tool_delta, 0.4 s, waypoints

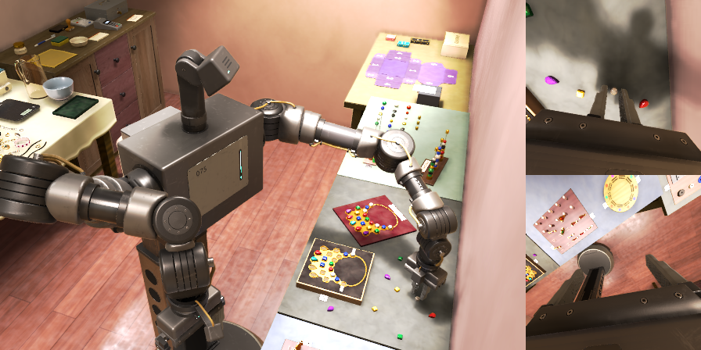R -123 802 548, 0 100 0, -66 0 -75, 110. L 475 1178 988, 0 100 0, 61 0 -79, 22. Camera 1206, 0 60 80, 100 0 0

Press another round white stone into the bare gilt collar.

R501499500 L495503509500500501500
